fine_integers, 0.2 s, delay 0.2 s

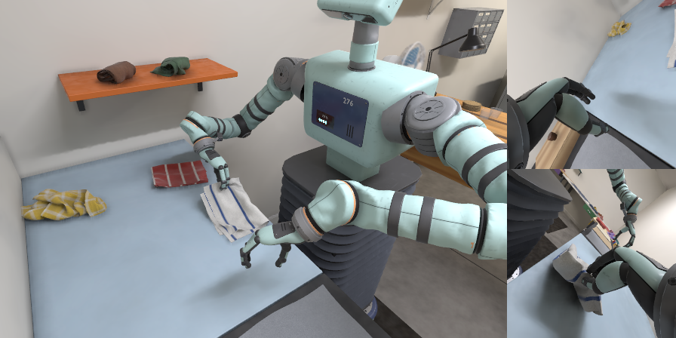R 369 -160 878, 0 27 -96, 0 96 27, 0, tips 14 35 102, 17 48 104, 4 48 104. L 465 179 932, 15 -9 -98, -85 49 -17, 50, tips 12 -8 104, 18 -71 106, 3 -71 105. Base. Camera 731 502 1414, -49 -69 -53, -82 57 3
36880,-16007,87754,41,-31107,-4297,40,1401,3536,10238,1737,4828,10440,368,4844,10436,46454,17852,93246,-15258,26386,-2345,5009,1206,-800,10449,1782,-7061,10560,328,-7078,10533,0,0,0

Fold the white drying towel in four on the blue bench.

36841,-19263,85700,35,-30964,-5113,18,1480,4517,9836,1737,3928,10140,409,4588,10271,46447,17854,93243,-15261,26385,-2348,5018,1219,-773,10448,1779,-7082,10560,333,-7017,10534,0,11,-2
